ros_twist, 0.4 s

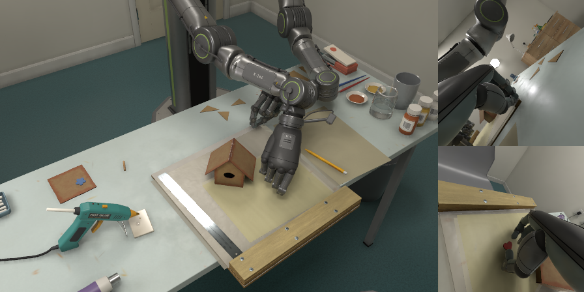R 873 -322 753, -6 -7 -100, 64 -77 1, 16, tips 21 32 128, 20 80 130, 7 52 88, -12 48 78, -25 46 71. L 640 -221 761, 2 -71 -70, 42 64 -64, 0, tips 17 -57 144, 28 -63 150, 8 -64 151, -12 -49 74, -26 -47 67. Camera 1375 -867 1557, -61 42 -68, 57 82 0

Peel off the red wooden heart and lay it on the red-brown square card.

right_twist: {linear: {x: -0.001, y: 0.000, z: -0.014}, angular: {x: 0.00, y: 0.00, z: 0.00}}
right_gripper: {position: 0.016}
right_thumb: {thumb_x: 0.000, thumb_y: 0.000, thumb_z: 0.000}
right_index: {index_x: 0.000, index_y: 0.000, index_z: 0.000}
right_middle: {middle_x: 0.000, middle_y: 0.000, middle_z: 0.000}
right_ring: {ring_x: 0.000, ring_y: 0.000, ring_z: 0.000}
right_little: {little_x: 0.000, little_y: 0.000, little_z: 0.000}
left_twist: {linear: {x: 0.000, y: 0.000, z: 0.000}, angular: {x: 0.00, y: 0.00, z: 0.00}}
left_gripper: {position: 0.000}
left_thumb: {thumb_x: 0.000, thumb_y: 0.000, thumb_z: 0.000}
left_index: {index_x: 0.000, index_y: 0.000, index_z: 0.000}
left_middle: {middle_x: 0.000, middle_y: 0.000, middle_z: 0.000}
left_ring: {ring_x: 0.000, ring_y: 0.000, ring_z: 0.000}
left_little: {little_x: 0.000, little_y: 0.000, little_z: 0.000}
